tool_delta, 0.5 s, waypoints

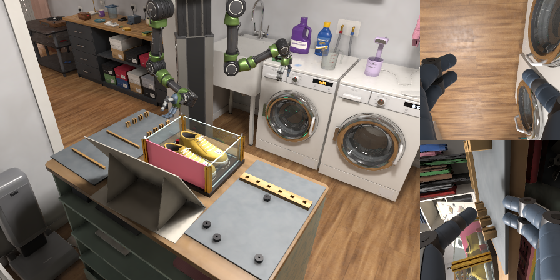R -254 858 1570, -56 25 -79, 14 97 21, 31, tips 0 -25 145, 12 24 147, -12 23 146. L 504 846 2058, 0 100 0, 69 0 73, 81, tips 0 50 146, 12 -48 147, -12 -49 147. Base. Camera 1748, 0 55 83, 100 0 0

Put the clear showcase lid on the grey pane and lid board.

R499506468500500500499t500500500i500499500m500501500 L500500500500500500501t500501500i500500500m500500500 B500500500
